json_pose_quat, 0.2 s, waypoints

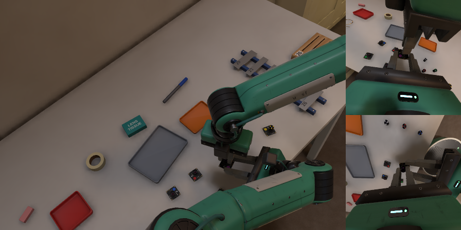R 612 -47 136, -1 2 -100, -88 -47 0, 14. L 592 -52 115, 83 33 -46, 37 -93 0, 31. Camera 360 204 870, 51 -26 -82, -62 -77 -13
{"right": {"position": [0.612, -0.047, 0.136], "rotation": [0.007, -0.859, 0.513, 0.012], "gripper": 0.014}, "left": {"position": [0.592, -0.052, 0.115], "rotation": [0.098, -0.838, -0.163, -0.511], "gripper": 0.031}}

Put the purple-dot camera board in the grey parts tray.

{"right": {"position": [0.613, -0.047, 0.136], "rotation": [0.004, -0.735, 0.678, 0.015], "gripper": 0.013}, "left": {"rotation": [0.097, -0.838, -0.162, -0.511], "gripper": 0.021}}
